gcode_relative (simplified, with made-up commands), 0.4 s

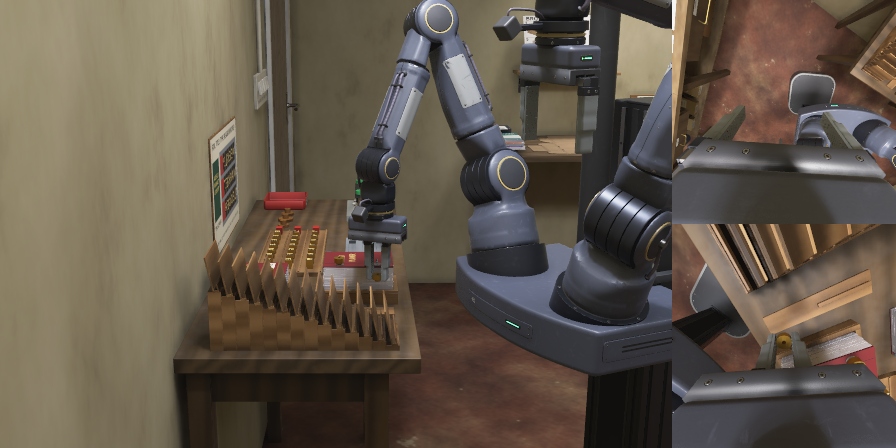R 307 -238 85, 0 0 -100, 73 -68 0, 20. L 303 327 443, 0 0 -100, 0 -100 0, 110. Base. Camera 981 1258 619, -35 -90 -25, -93 37 -1

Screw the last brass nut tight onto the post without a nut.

T1 G91 G1 X-9.2 Y-22.5 Z24.8 A0.1 B0.0 C48.1 S0.4
T2 G91 G1 X0.1 Y-0.3 Z0.0
